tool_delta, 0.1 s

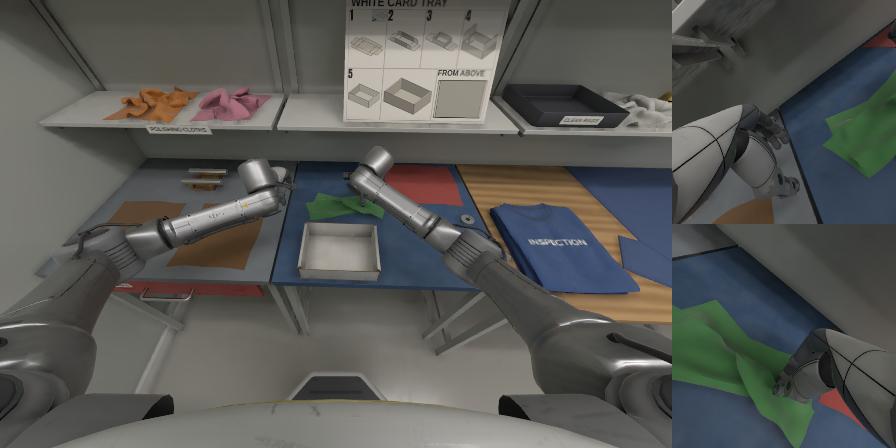R 104 599 609, 0 98 -17, 3 17 98, 0, tips 17 42 136, 18 56 136, 7 47 72, -11 44 64. L -177 544 589, 1 99 14, -4 14 -99, 54, tips 13 -16 134, 24 -86 135, 6 -86 135, -12 -86 132. Base. Head 0 50. Camera 630, 0 77 64, 100 0 0

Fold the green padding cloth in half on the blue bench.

R501500488496500500500t505537482i507466481m500500497r500501498 L500500500500500500501t500500500i500499500r500500500 B500500500 E500500
